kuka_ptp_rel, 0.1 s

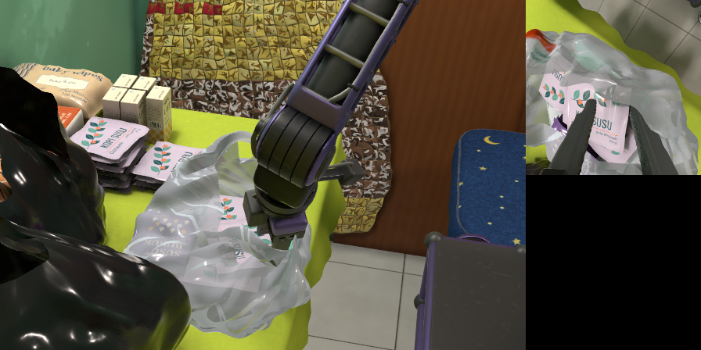R joints -13 58 32 87 -61 67 45, 523 213 66, 17 -43 -89, -43 78 -46, 39. Torso joints 74. Camera 382 1040 724, 15 -82 -55, -98 -20 3

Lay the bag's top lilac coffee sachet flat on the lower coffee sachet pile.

PTP_REL {A1 -0.02, A2 0.27, A3 -0.14, A4 -0.10, A5 -0.13, A6 -0.19, A7 0.06}
